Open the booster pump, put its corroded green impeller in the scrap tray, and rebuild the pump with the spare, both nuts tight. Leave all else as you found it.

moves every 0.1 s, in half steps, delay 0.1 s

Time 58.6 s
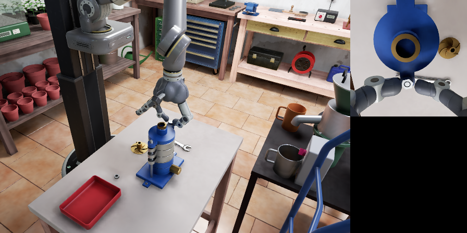C536 R501629429500600500423500563018t500478658i530620661m500519660r470622660e491521519

R502500502500608500500t500503499i500503498m500496498r500501499
R500500500500594500500t500505500i500504496m500496500r500503497
R500500500500550500500m500496501
R500500500500498500500t500499501m500497502
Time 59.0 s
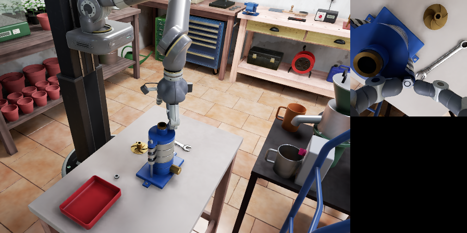C536 R501629429500600500491500600013t500480657i530622659m500516659r470621660e497530523

R500502500500444500500t500500499i500501499m500499500
R498502500500408500500t500502498i500497503m500496497r500502499
R498502500500394502500t500504498i500495504m500496497r500500499e476460484
R498502498500392502500t500504499i500494505m500496498r500499501
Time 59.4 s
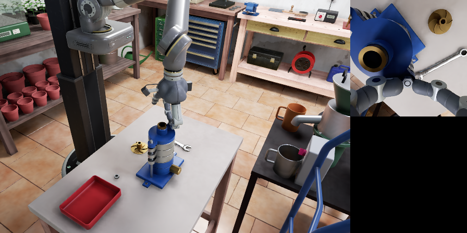C536 R501628429500600500460500591012t500480657i530624657m500515660r470621660e495526522

R500502500500394500500i500494505m500496499r500496503
R498500500500394500500i500495504r500494505
R498500500500394500500r500496503
R500502500500394500500i500498501r500497502
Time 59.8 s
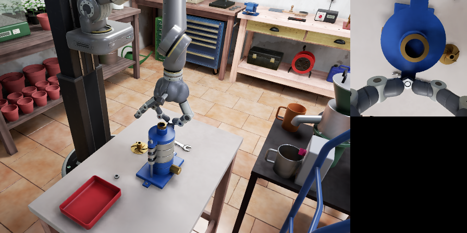C536 R501628429500600500405500533010t500481657i530617663m500514659r470618662e488517517

R500502500500396500500
R500502500502408500500t500502499m500498499
R500502500502446500500t500501500i500501500m500499500r500501499
R500502500500494500500t500499500m500501500
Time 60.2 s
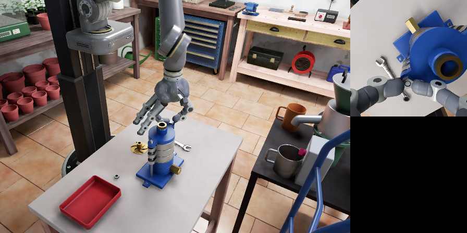C536 R501628429500600500410500457010t500482657i530615665m500514659r470615665e481510512

R498502500500552500500t500497500m500503500e522518516
R498502502500594500500
R500502502500608500500
R500500500500608500500t500498500
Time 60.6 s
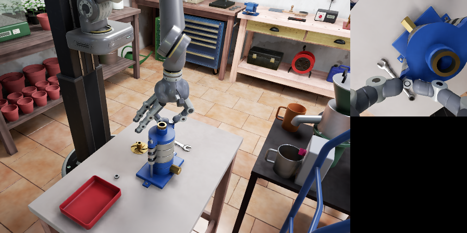C536 R501629429500600500401500486014t500480657i530616664m500516659r470616664e484513514

R500500500500608500500t500499500
R502500502500608500500
R502500502500608502500i500504496m500501500r500504497
R502500500500608502500t500501500i500509492m500500501r500508494
